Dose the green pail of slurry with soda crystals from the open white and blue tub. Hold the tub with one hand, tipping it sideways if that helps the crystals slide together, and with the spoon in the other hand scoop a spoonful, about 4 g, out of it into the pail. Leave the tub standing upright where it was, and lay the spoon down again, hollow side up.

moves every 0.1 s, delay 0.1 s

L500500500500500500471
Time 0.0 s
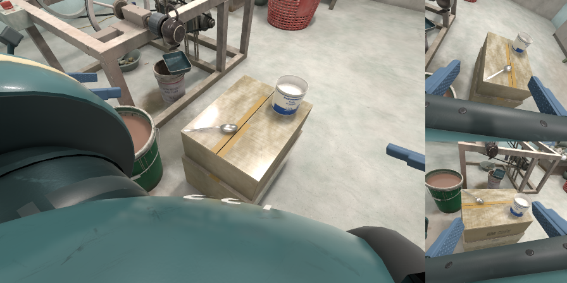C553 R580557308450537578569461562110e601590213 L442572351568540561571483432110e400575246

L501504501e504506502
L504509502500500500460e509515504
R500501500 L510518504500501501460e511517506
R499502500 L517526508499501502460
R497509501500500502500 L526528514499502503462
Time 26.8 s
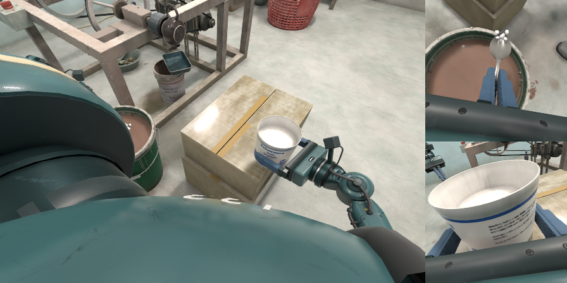C553 R542615340435521573574500567103e581600225 L410628375555583494486502401006e399569306

L490517501515502504500
L496510500519502504500
L499504498523502506500
L501499497525503507500e498518452
L501496496525503508500
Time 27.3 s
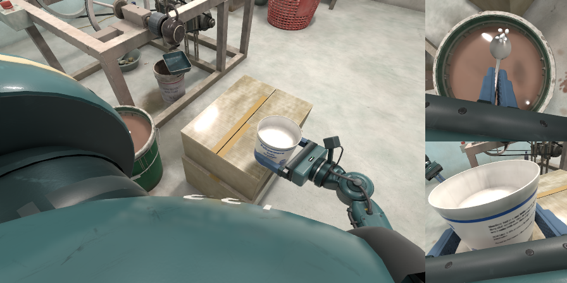C553 R542614340435521573574500567103e581600225 L406635375547586521480534408006e397574293

L502496496525502509500
L503496496525502511500
L503496496525502512500
L504497495524502513500
L504497494523501514500e523517463
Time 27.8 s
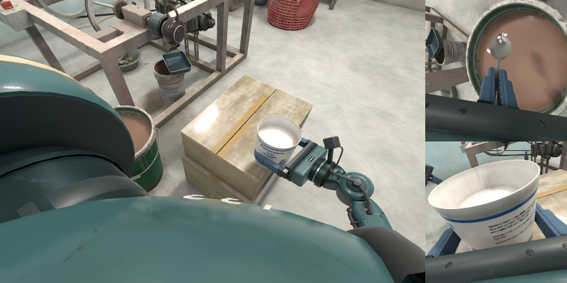C553 R542615340435521573574500567103e581600225 L407633373532575558465567434006e401583268

L505498494522501514500e526517466
L505498494520500515500
L504499495517499513500
R500499500 L504499496513499510500
L503500497509499507500
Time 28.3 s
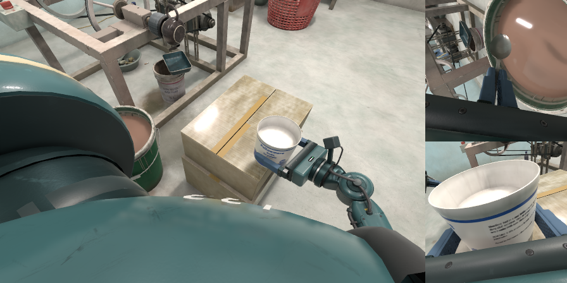C553 R542615340435521573574500567103e581600225 L410631369515554583446575461006e413591251

L502500498506500505500e502499493
L501500499
hold
hold
hold
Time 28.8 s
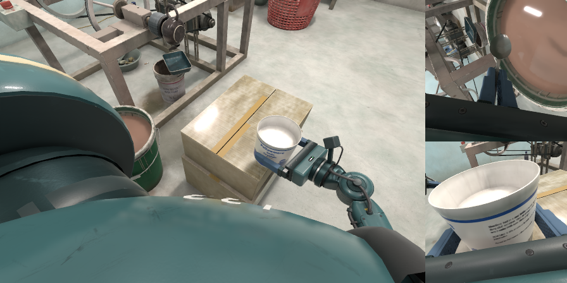C553 R542614340435521573574500567103e581600225 L410631369512549587441574467006e415591247

hold
hold
hold
hold
hold
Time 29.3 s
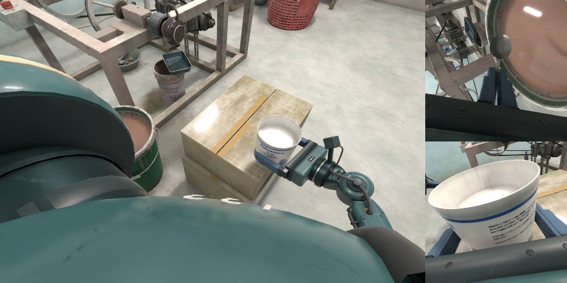C553 R542614340435521573574500567103e581600225 L410631369512549587441574466006e415591248

hold
hold
hold
hold
hold
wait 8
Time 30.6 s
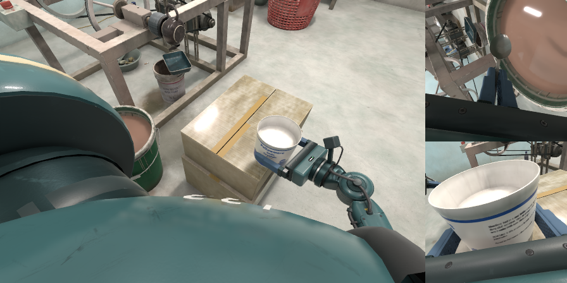C553 R542614340435521573574500567103e581600225 L410631369512549587441574466006e415591248

L502494499
L504486499500500499500
L509475498498500497500
L516466497497501494500
L525463498494502489500
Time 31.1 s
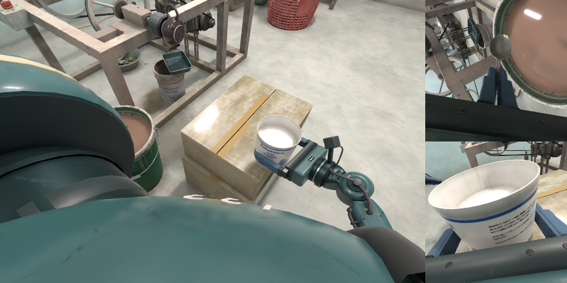C553 R542614340435521573574500567103e581600225 L413623368513550586444575465006e416591246

L532465499490502484500
L538470501488502480500
L541476502486503479500e492502523
L542483502484503479500
L541487502483502479500
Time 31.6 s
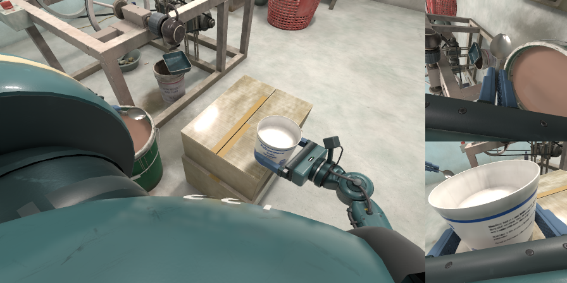C553 R542614340435521573574500567103e581600225 L433607368535559572468580450006e412591253

L541492502482502480500
L541494503481502481500
L540497503480501482500
L539499503479501483500
L540502503478501484500
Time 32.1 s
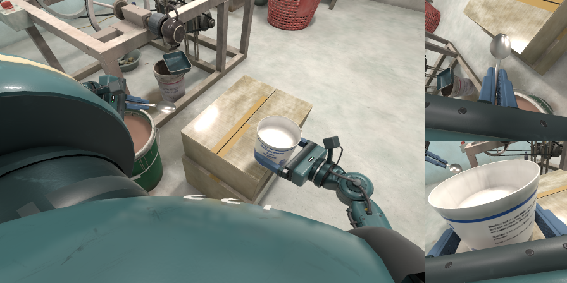C553 R542615340435521573574500567103e581600225 L455604369560564548494564423006e409592270

L541504503477501486500
L542507504477501487500e511505536
L543510504477501488500e516506535
L544515504477501490500e519506533
L543519505479502491500e523506530
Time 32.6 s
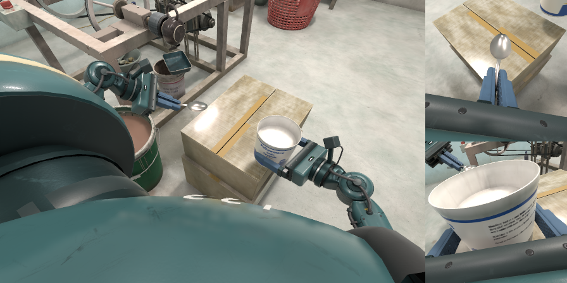C553 R542614340435521573574500567103e581600225 L479608371576562518503524403006e414594290

L541525505484501493500
L537530505489501496500
L530533505494500498500
L522533504
L514529503
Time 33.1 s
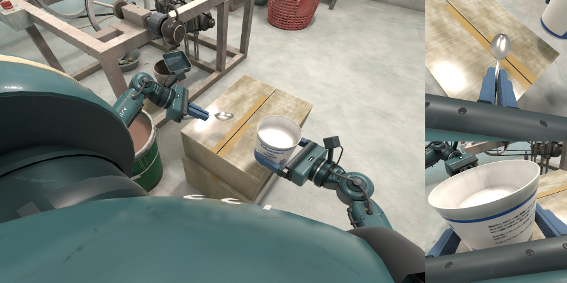C553 R542614340435521573574500567103e581600225 L498624374582557502502500400006e427597302

L508524502
L505519501
L503515500
L501509500e506503499
L500505500
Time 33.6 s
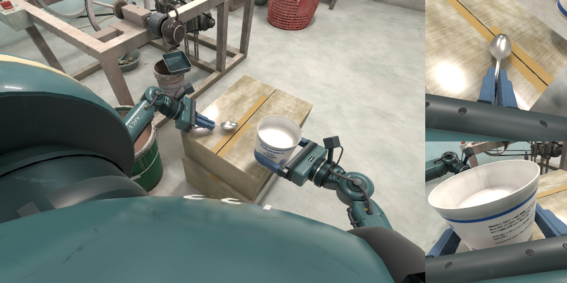C553 R542614340435521573574500567103e581600225 L502635374582557503503501400006e432600302

L500502500
hold
hold
L500501500
L500502500
L500503500
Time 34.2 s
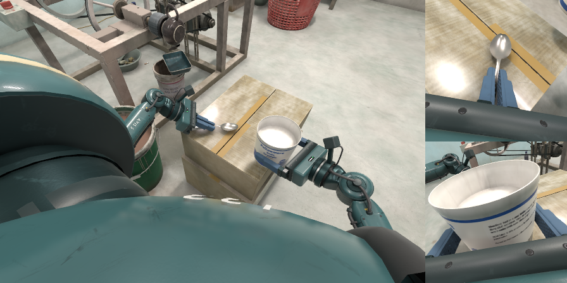C553 R542614340435521573574500567103e581600225 L502636374582557503503501400006e433600302

L500503500
L500503500
L500500500
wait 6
L500499500500500500532
hold
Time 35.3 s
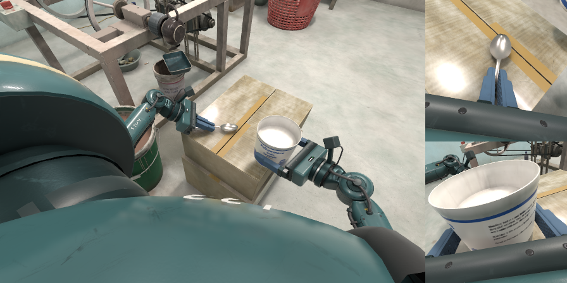C553 R542614340435521573574500567103e581600225 L502637375582557503503501400006e433600302

hold
hold
hold
hold
hold
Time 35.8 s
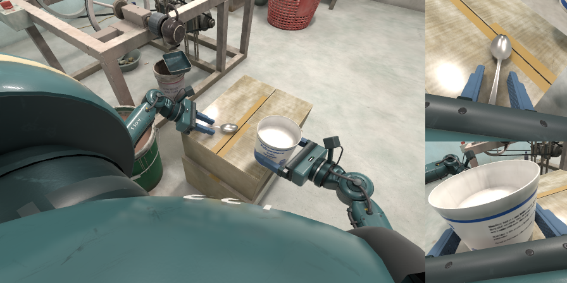C553 R542614340435521573574500567103e581600225 L502637375582557503503501400038e433600302

hold
hold
L499497500
L498492499
L496483498
L496475497
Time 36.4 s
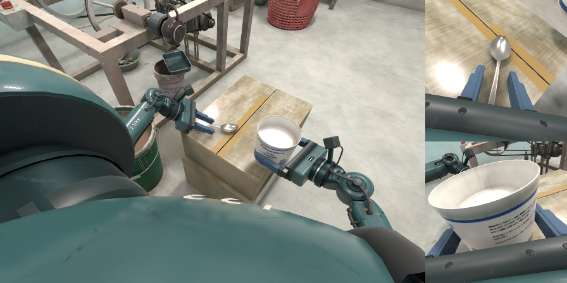C553 R542614340435521573574500567103e581600225 L502635374582557503503501400038e432600301

L499465494499500501500
L504457491499499501500e490495500
L510453488499498501500e494497501
L516451487499498502500e497496506
L522453485498497502500e501496510
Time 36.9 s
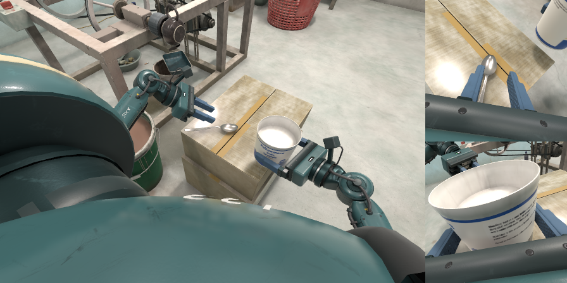C553 R542615340435521573574500567103e581600225 L503615370581558504505500400038e427598301

L527456483498497502500e506496513
L530459482498497502500e510497517
L533461481498496502500e516497520
L537466479498496502500e522498521
L539473478498497502500e527498520
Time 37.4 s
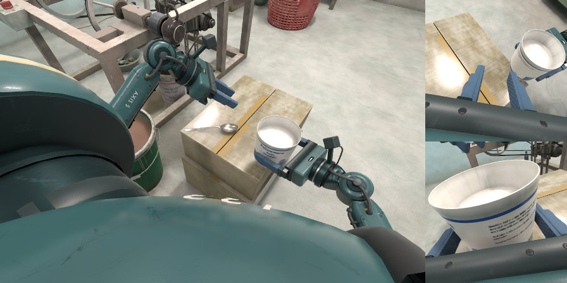C553 R542614340435521573574500567103e581600225 L518591361578562507511497401038e431595309

L537486480499497502500e527501514
L534497482e525504506
L524506487499499500500
L513509493
L505507497
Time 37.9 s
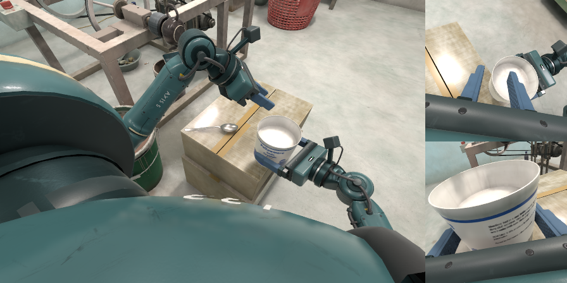C553 R542614340435521573574500567103e581600225 L536585350576564509516495401038e444596315

L502502499500500500500
L500500500
hold
L500501500
L501504501
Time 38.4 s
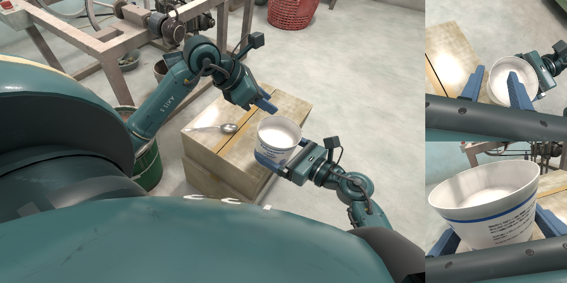C553 R542614340435521573574500567103e581600225 L538587350576564509517495402038e445597314

L504509502500500500503
L507515502
L509520503
L510520503
L509517502
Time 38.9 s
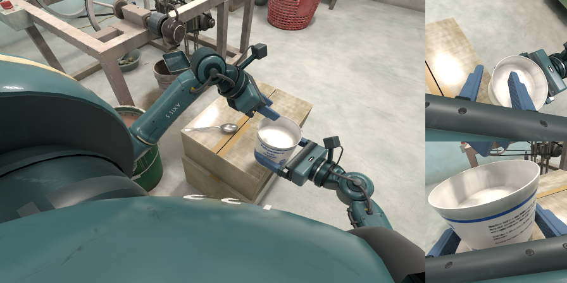C553 R542614340435521573574500567103e581600225 L541594351576565509516495402041e445598313

L507514500
L506512501
L504508501
L503505500
hold
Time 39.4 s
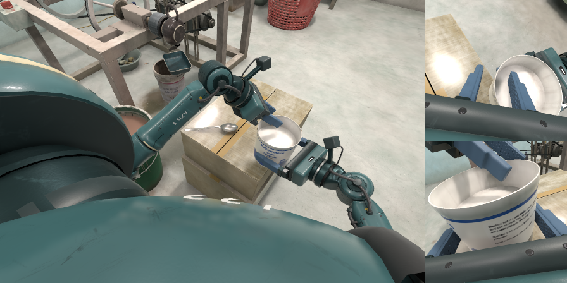C553 R542614340435521573574500567103e581600225 L544601352576565509516495401041e447600310

hold
L500500500501500499460
hold
L500500500500500500500
hold
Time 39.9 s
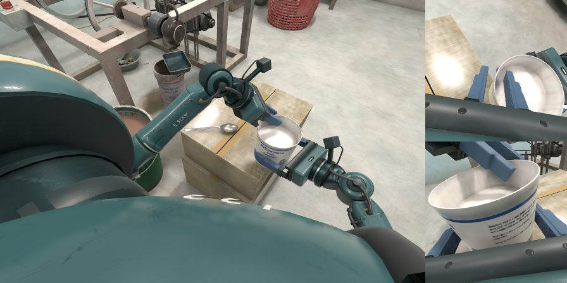C553 R542614340435521573574500567103e581600225 L545601352576564510516496401022e447600310

hold
hold
hold
hold
R499500500500502500510
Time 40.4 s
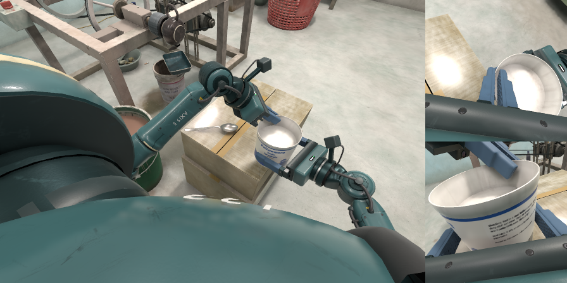C553 R542614340433521572573500568103e581600225 L545601351576564508514495401006e447600310

L500500502
hold
hold
hold
R502500498
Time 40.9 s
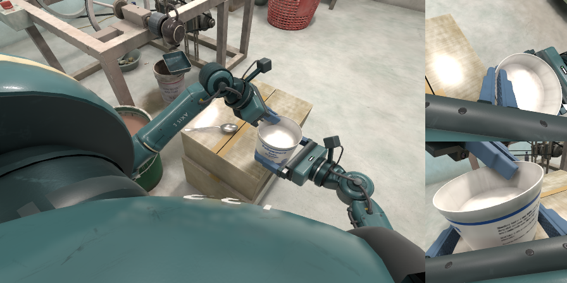C553 R542614340434521573574500567110e581600225 L545601351576564510516495401006e447600310

R505500494
R510499488
R516498482
R523497474 L500499502500499500500
R527496469 L501499503500499500500
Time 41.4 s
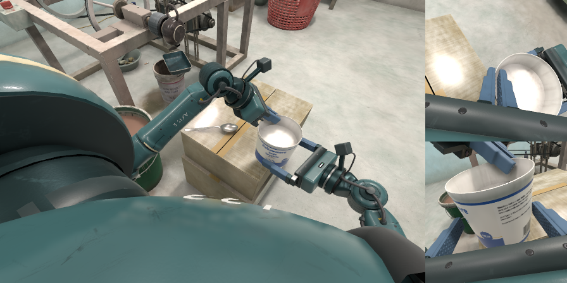C553 R547613334435521573574500567110e584600220 L545601352576564510517496401006e447600310

R526496471 L503499509500498500500
R521496476 L506498518500497500500e512498506
R512498485 L509497529499496500500e518496511
R506499494 L512497537499494500500
L514497543500491500500
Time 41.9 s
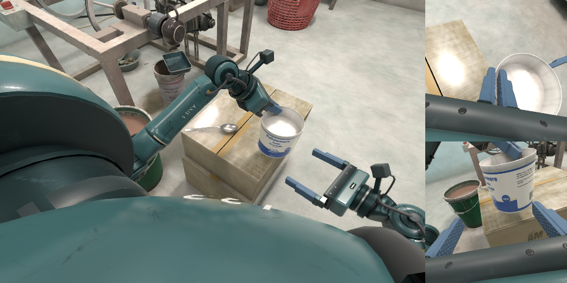C553 R558612321435521573574500567110e590598206 L548601362575565514522495403006e452599313

L515498546500490500500
L514499548500489499500
L514500548501488500500
L515503548500488500500e529486513
L515505548500488500500e530485512
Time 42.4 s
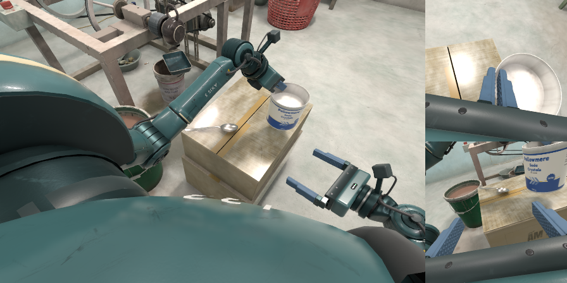C553 R558612321434521573574500567110e590598206 L556600388571565529541496409005e465593323

L514508545500489500500e528482513
L513510542500491500500e526480512
L511513537501493500500
L509515531501494500500
L506515522500496499500
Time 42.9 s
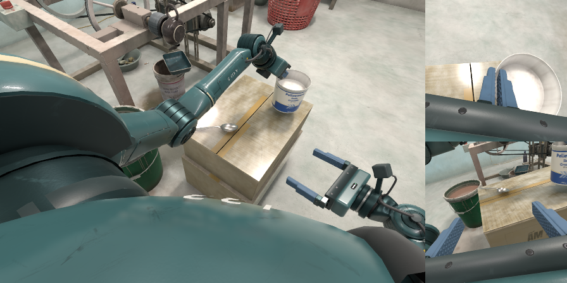C553 R558612321435521573574500567110e590598206 L563606411565565540556496417005e480582329

L504515515
L502513509500499500500
L501509505
L501506503
L501504501
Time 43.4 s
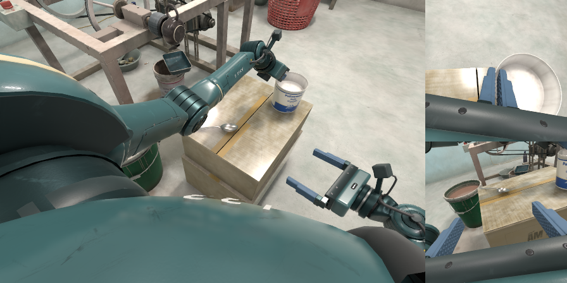C553 R558612321434521573574500567110e590598206 L565614417564564542558496419005e487576332

hold
L499500500
hold
hold
L500500500
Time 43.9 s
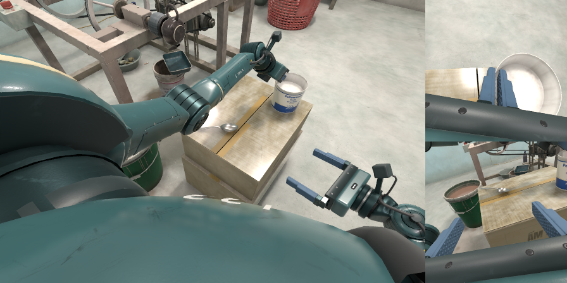C553 R558612321434521573574500567110e590598206 L565614417564564542558496419006e487575332

L500501500
L500502500
L500502500
L500503500
L500500500
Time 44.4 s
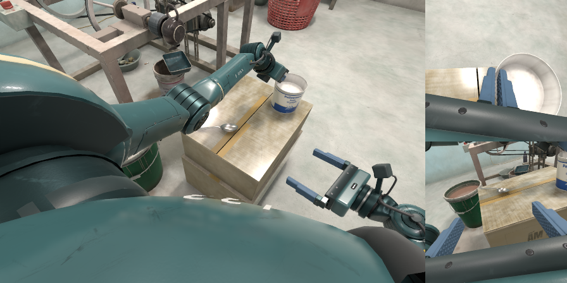C553 R558612321434521573574500567110e590598206 L565615417564564542558496419006e488575333

L500499499
hold
hold
hold
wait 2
L501500500500500499534
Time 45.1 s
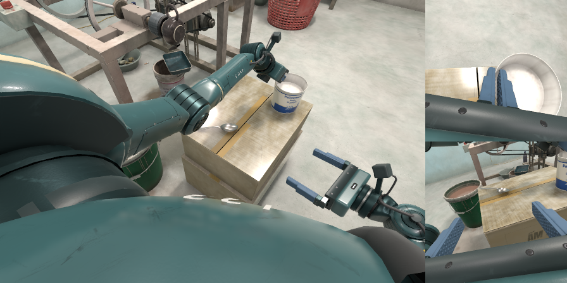C553 R558612321434521573574500567110e590598206 L565615417564564542558496419006e487575332

hold
L500500500500500500500
hold
hold
hold
